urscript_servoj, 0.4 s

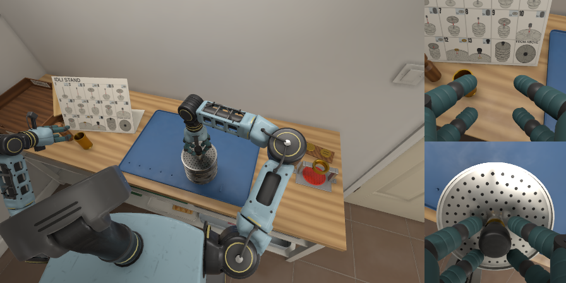R joints 116 32 -103 101 111 -87 144, 448 -92 223, 0 0 -100, 19 -98 0, 23, tips 19 -20 131, 19 20 131, -19 19 131, -19 -20 131. L joints 8 47 37 120 57 -93 91, 481 470 271, 76 0 -64, 0 -100 0, 34, tips 19 25 131, 19 -25 131, -19 -26 131, -19 26 131. Torso joints 680. Base. Camera -13 -201 892, 60 6 -80, 6 -100 -4
servoj([2.0175, 0.5623, -1.7994, 1.7547, 1.9440, -1.5214, 2.5213]) # right
rq_move(202) # right
set_thumb([0.019, -0.020, 0.131]) # right
set_index([0.019, 0.020, 0.131]) # right
set_middle([-0.019, 0.019, 0.131]) # right
set_ring([-0.019, -0.020, 0.131]) # right
servoj([0.1321, 0.8289, 0.6384, 2.0901, 0.9964, -1.6296, 1.5823]) # left
rq_move(178) # left
set_thumb([0.019, 0.025, 0.131]) # left
set_index([0.019, -0.025, 0.131]) # left
set_middle([-0.019, -0.026, 0.131]) # left
set_ring([-0.019, 0.026, 0.131]) # left
set_torso([0.680])
set_base([0.000, 0.000, 0.0000])

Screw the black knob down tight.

servoj([1.9449, 0.5715, -1.7102, 1.7552, 1.8863, -1.5791, 1.5413]) # right
set_middle([-0.019, 0.020, 0.131]) # right
servoj([0.1351, 0.8317, 0.6375, 2.0892, 0.9979, -1.6316, 1.5840]) # left
rq_move(177) # left
set_torso([0.679])
set_base([0.000, 0.000, -0.0001])
